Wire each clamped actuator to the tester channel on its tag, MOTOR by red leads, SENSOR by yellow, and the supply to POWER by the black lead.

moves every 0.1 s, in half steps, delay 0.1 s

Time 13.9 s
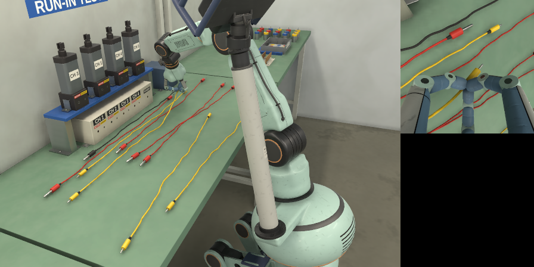C528 R470635605509591539595481524001t500491632i506503629m493506633e524555521

R460500440497442503500t500511492i490494492m514490487
R460502438499442504500t500513491i488493491m516489486
R459502435500442506500i488493490m516488485
R459500433502442507500t500513491m517488484
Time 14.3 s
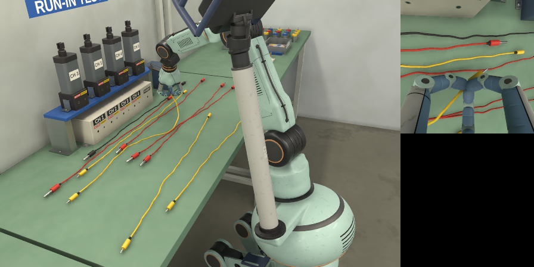C528 R462635592489592538577484562002t500495630i505505630m497515634e530550513

R453498427504444507500i488491489
R457500427508444507500m511482485
R464502431512444508500t500511493i486492489
R463502428516444509500i486492488
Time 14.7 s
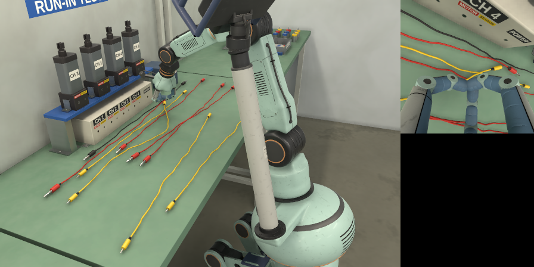C528 R452635576468588535545482587000t500495630i506503630m499510631e536546506

R461506430516446509500
R455518447515456507500
R449530468511468505500t500508495i490495492m507487490
R455532491505482504500t500504498i495497496m501490495
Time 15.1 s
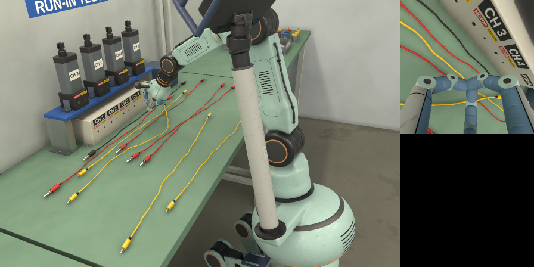C528 R441638565453582531515473595000t500494631i506502631m499509632e537546505

Rt500499500i500501500m496493499
hold
Ri500501500m498497499
R500502500
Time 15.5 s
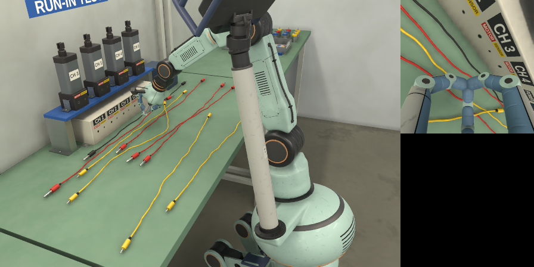C528 R439640565451582531513472595000t500492632i508503631m494504632e535547506

hold
R514494494t500500499m499499499
R538484484t500494500i505503500m494502500
R554468495496510501500t500488501i511506501m488505501
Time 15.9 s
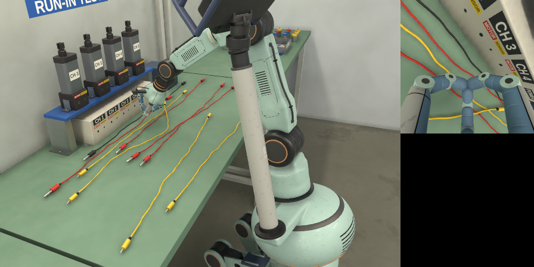C528 R442639563451582531513472595002t500490632i508504631m492504631e538545504

R558454524485526502500t500487501i512507502m487507502
R553450554475542505500m491505501
R545454572471550506500i504503501
R541468579471552506500i501501500
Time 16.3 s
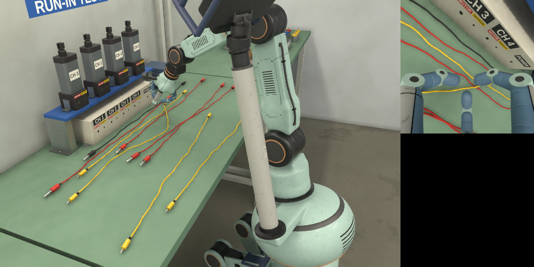C528 R454629573456585530540488591028t500478633i520510633m481510633e543544501

R540484581470554508500
R542494582472554510500m501500500
R544498582471554512500
R543500580471552514500
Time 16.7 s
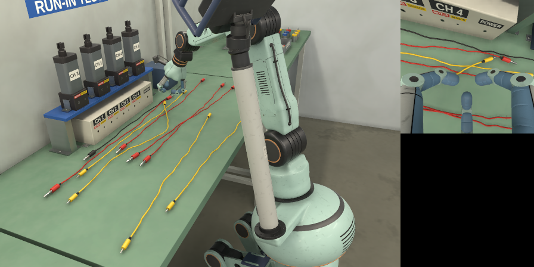C528 R463626590461588527573511568029t500477633i520511633m481511633e539546507

R546502583472554517500
R548502583471552519500
R547500581473550519500
R549500581475550522500
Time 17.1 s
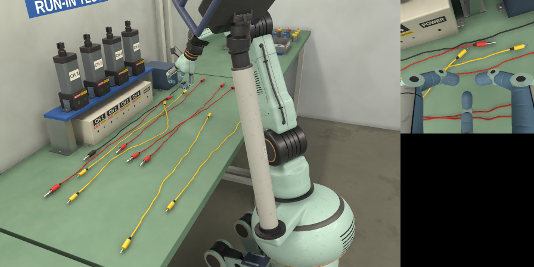C528 R474627609459588523589534529028t500477633i520511633m481511632e536550518

R550502584474550524500
R554508585474548525500
R558516586475546528500
R554518579479542527500
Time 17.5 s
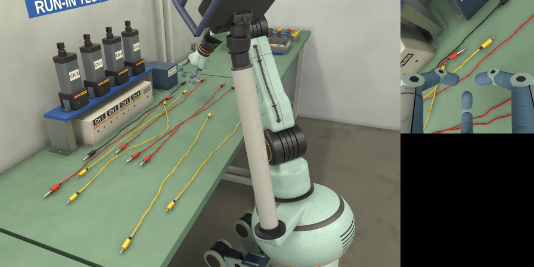C528 R485628627450584521584553487028t500477633i520511633m481511632e537556531

R540518562483534522500
R526514539490522514500
hold
hold
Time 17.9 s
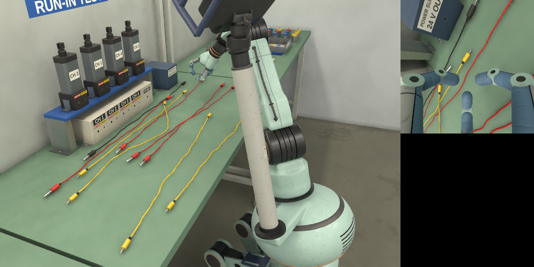C528 R491631637445580523574560469028t500477633i520511633m481511632e539559538

hold
R500500500
Rt500501500i499500500
Rt500509503i496499502m503498503
Rt500526507i496500514m503498515
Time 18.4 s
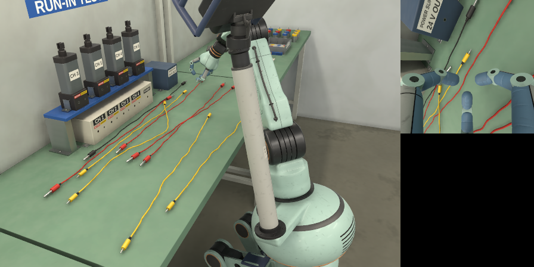C528 R491631637445580524574560469028t500478633i519511633m481510633e539559538

Rt500541504i496502520m502499521
Rt500546494i495501518m503498517
Rt500531491
Rt500515493
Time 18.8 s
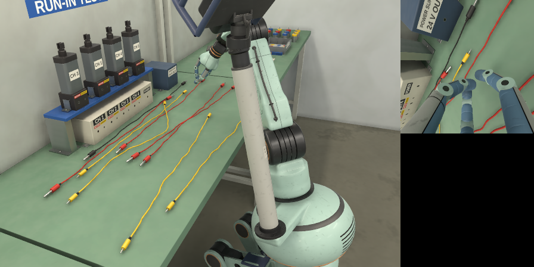C528 R491631637445580524574560469028t500522637i517514654m481510654e539559538

Rt500503498m504497500
Rt500498502i497498497m503498497
Rt500488508i496496485m505498486
Rt500477513i500497467m502500468
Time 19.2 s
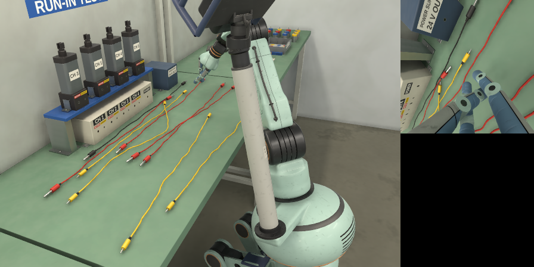C528 R491631637445580524574560469023t500529634i511511654m487506653e539559538

Rt500476511i504499459m495504460
Rt500478509i508503470m492505468
Rt500483508i504504480m496505480
Rt500492503i503503495m497503496
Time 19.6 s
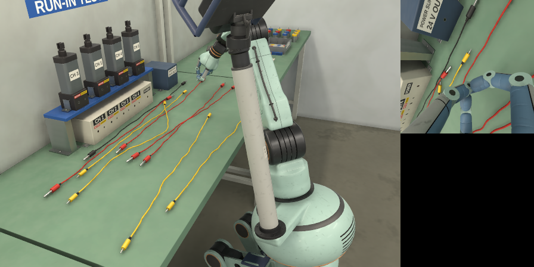C528 R491631637445580524574560469008t500504646i514508614m486508613e539559538

Rt500497500i502501497m498501497
R495502503t500498500i501501498
R476508511499500502500
R454518522
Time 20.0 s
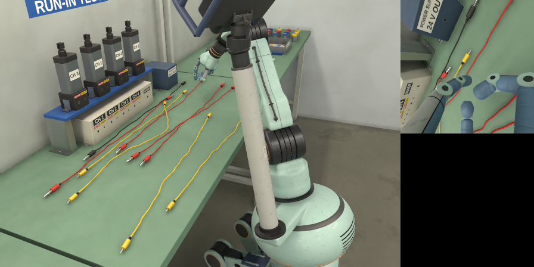C528 R489631638444580523574560469009t500500647i516510609m483509608e538560539

R435526528
R428532532
R442534526
R464536516
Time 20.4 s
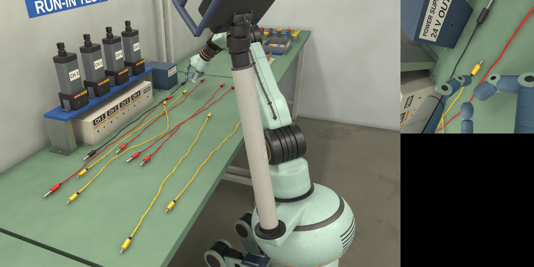C528 R476637643445580523574560469010t500500647i516510608m483509608e533569547

R478536510
R486536506
R493530502
R498526499
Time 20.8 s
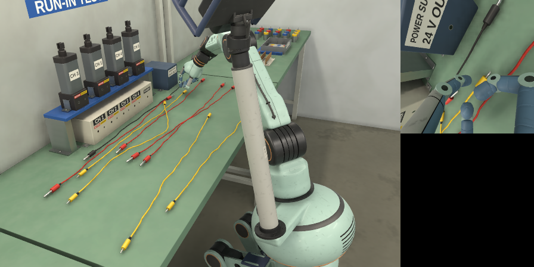C528 R472645645444580523573560469010t500500647i516510608m483509608e531572550

R502520499
R507518498
R516510494
R526502489
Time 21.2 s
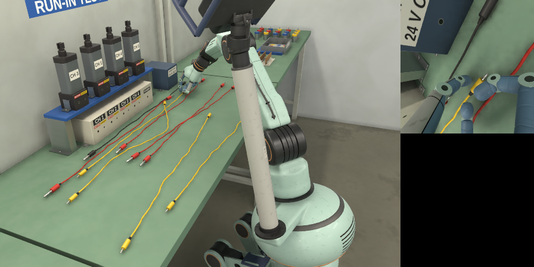C528 R473649645444580523573560469010t500500647i516510608m483509608e531572550

R531500486
R531500486
R526492489
R521484492
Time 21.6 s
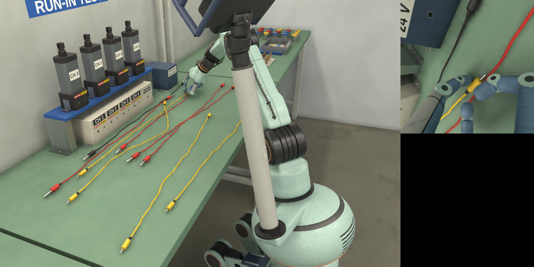C528 R479649642444580524573561469010t500500647i516510608m483509608e534568547

R512470495
R507454496
R517438493
R531430486
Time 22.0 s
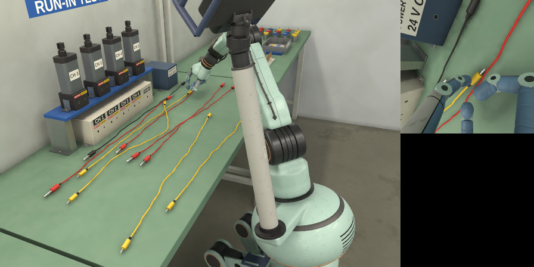C528 R483639641444580524573561469010t500500647i516510608m483509608e535565544

R534434485
R529450488
R514472494
R504492499
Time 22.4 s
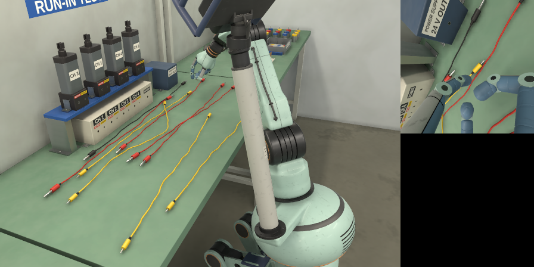C528 R489628638444580524573561469010t500500647i516510608m483509608e538560539

hold
hold
Rm500500501
Rt500488504i503501511m497502511
Rt500462508i518510530m483510531
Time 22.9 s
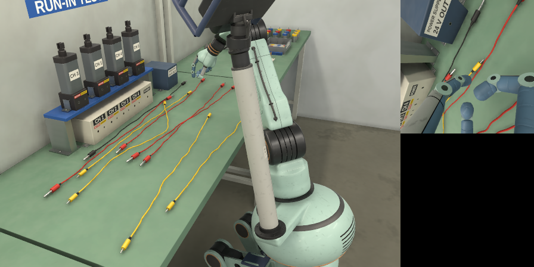C528 R489628638444580523573560469012t500498647i517510610m483510610e538560539

Rt500437505i540523538m460523538
Rt500432496i549528527m452528527
Rt500452492i536521511
Ri521512499m479512499
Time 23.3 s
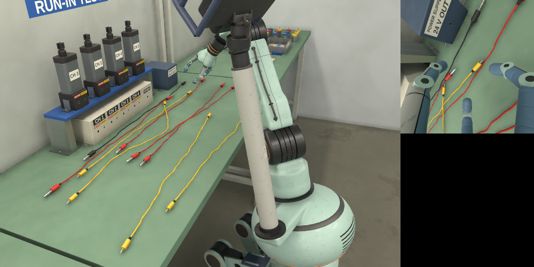C528 R489628638444580523573560469118t500432652i558534648m442533648e538560539

hold
hold
R495506496499496489500t500505500i496497500m505497500
R489512495499490477500t500513500i490494500m511494500
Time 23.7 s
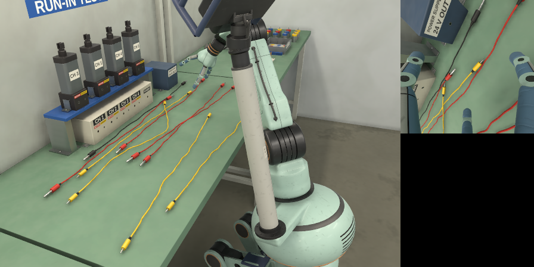C528 R489628638445580523574560469142t500418647i571541647m429541647e538561540

R483518495496484463500i490494500
R479522494497480455500t500510499i491495499m509495499
R478522496502482452500t500506499i491495499m509495499
R478524496506484452500t500505500i490494500m510494500
